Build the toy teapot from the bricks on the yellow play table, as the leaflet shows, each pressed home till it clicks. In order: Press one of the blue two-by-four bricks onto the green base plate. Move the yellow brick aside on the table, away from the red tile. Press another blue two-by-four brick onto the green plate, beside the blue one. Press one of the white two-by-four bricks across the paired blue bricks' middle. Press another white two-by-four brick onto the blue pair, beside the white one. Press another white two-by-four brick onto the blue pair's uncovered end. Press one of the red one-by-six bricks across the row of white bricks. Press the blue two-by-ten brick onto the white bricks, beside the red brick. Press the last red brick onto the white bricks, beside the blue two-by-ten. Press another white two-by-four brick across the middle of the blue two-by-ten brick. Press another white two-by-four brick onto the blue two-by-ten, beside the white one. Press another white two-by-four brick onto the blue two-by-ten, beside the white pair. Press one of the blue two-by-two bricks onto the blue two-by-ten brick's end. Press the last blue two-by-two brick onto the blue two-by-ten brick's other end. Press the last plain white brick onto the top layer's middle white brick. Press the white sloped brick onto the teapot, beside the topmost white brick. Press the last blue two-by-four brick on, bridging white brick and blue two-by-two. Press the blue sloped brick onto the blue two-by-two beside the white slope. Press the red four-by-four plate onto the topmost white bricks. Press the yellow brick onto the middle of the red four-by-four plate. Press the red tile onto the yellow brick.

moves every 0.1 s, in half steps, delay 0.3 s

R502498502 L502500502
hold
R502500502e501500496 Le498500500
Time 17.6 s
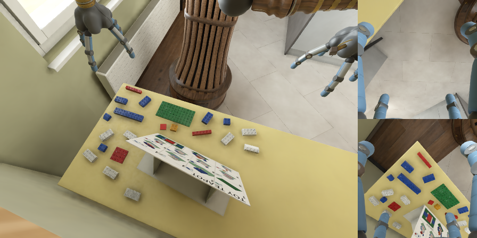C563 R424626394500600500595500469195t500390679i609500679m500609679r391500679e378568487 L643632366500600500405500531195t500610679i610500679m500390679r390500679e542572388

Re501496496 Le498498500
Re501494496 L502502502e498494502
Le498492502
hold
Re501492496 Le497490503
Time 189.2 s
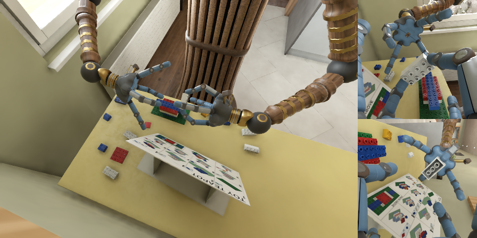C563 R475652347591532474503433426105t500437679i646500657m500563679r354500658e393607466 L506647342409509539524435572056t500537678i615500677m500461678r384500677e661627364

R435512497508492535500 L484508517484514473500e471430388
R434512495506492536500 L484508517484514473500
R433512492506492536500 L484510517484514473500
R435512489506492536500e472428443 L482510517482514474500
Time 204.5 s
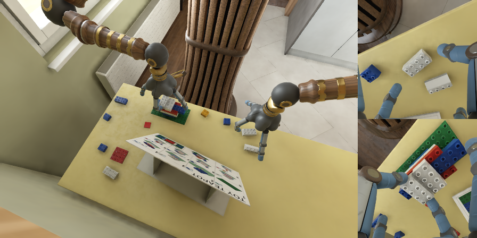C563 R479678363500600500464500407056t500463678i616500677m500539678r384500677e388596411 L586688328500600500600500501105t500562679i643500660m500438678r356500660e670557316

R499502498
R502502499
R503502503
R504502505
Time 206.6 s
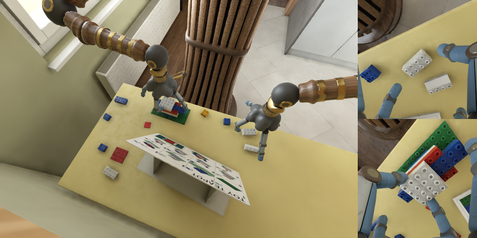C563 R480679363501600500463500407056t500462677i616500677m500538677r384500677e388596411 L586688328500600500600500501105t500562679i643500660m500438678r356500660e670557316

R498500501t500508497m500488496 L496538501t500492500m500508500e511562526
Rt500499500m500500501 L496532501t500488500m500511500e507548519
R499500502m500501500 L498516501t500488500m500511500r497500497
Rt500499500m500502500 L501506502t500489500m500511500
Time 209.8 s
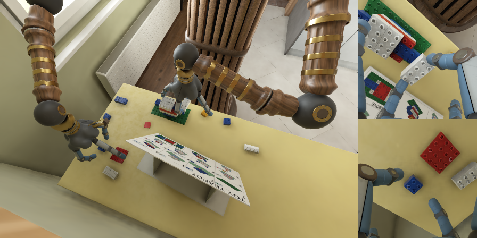C563 R407688308514599494458501409075t500453679i646500658m500547678r354500658e383583410 L503671354501600500542499591056t500537678i616500677m500461678r373500672e598612311

L496498501501500502500
hold
hold
L502500501
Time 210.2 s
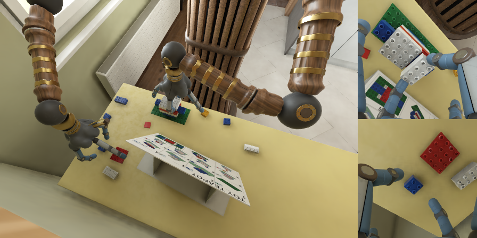C563 R408688308514599494458500409075t500453679i646500658m500547678r354500658e383583410 L495672357501600500536500593056t500537678i616500677m500461678r373500672e587611310

hold
L504500501
R504496501
hold
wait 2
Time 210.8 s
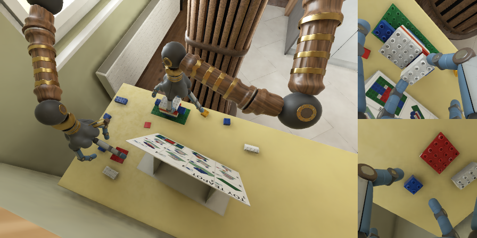C563 R408688308514599494458500409075t500453679i646500658m500547678r354500658e383583410 L495672357500600500536500593056t500537678i616500677m500461678r373500672e587611310

L502512499501500502500
L504526499
L504526501
L501518502
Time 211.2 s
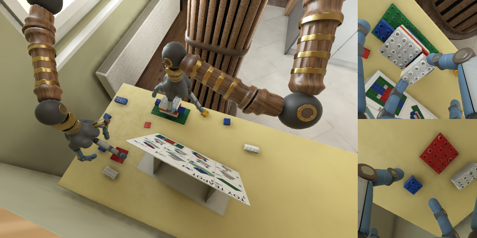C563 R408687308514599494458500409075t500453679i646500658m500547678r354500658e383583410 L495673357500600500537500593056t500537678i616500677m500461678r373500672e587611310

L501510502
L502506501
L503502503
hold
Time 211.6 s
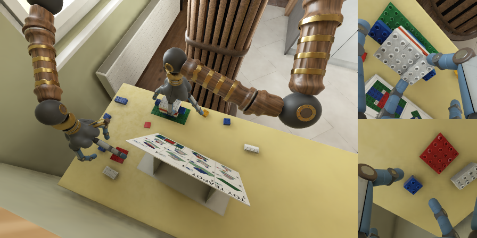C563 R408687308514599494458500409075t500453679i646500658m500547678r354500658e383583410 L495678357500600500537500593056t500537678i616500677m500461678r373500672e589613312

hold
L499500502
L498500501
L499502498
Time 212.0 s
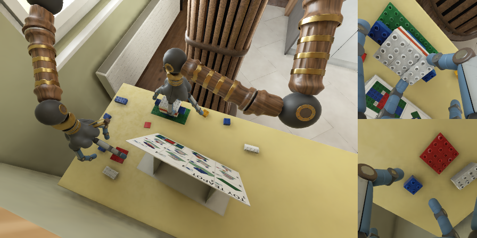C563 R408687308514599494458500409075t500453679i646500658m500547678r354500658e383583410 L495678357500600500536500593056t500537678i616500677m500461678r373500672e589613312

L503502495
L505500495
L506502498
L505506503
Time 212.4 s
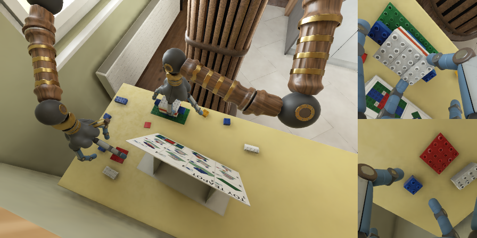C563 R408687308514599494458500409075t500453679i646500658m500547678r354500658e383583410 L494678357500600500537500593056t500537678i616500677m500461678r373500672e588613312

L503514503
L503520503e500500500
L503524503
L503522503
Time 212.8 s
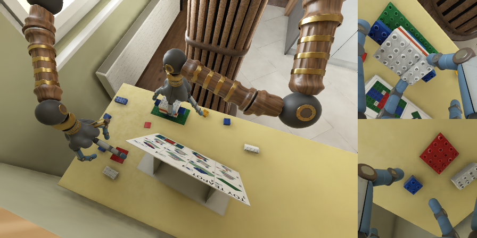C563 R408687308514599494458500409075t500453679i646500658m500547678r354500658e383583410 L495679357499600500536500593056t500537678i616500677m500461678r373500672e589613312

hold
hold
L502510501
L502502501
L503502503
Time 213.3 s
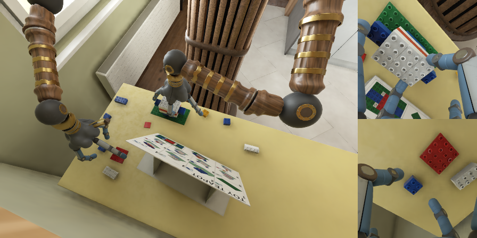C563 R408687308514599494458500409075t500453679i646500658m500547678r354500658e383583410 L495680357499600500537500593056t500536677i616500677m500460677r373500672e589613312

L503502503
hold
hold
Lt500478490m500532485r499500499
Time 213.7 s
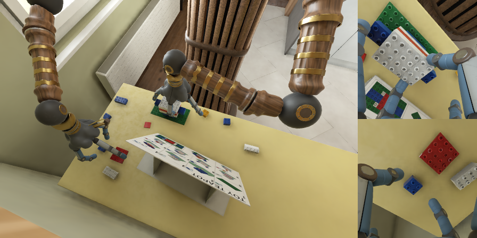C563 R408688308514599494458500409075t500453679i646500658m500547678r354500658e383584410 L495679357500600500537500593056t500536677i616500677m500461677r373500672e589613312

L503500503t500492497m500512496
L503498503t500501500m500500501r499500500
Lt500501500m500499500
L502498501t500502500m500499500r497500498
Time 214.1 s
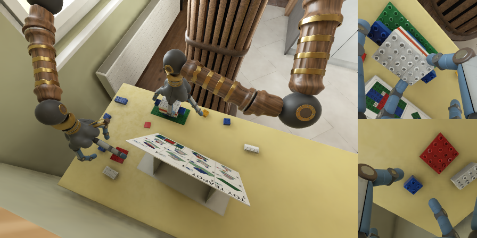C563 R408687308514599494458500409075t500453679i646500658m500547678r354500658e383583410 L495679357500600500537500593057t500537677i616500677m500460678r374500673e589613312

L502494501t500502499m500499499
L504478501t500506500i506500497m500496500r496500498
L508462500t500507501i517500491m500494500r489500493
L533462493501498502500i517500490r487500490e532486487
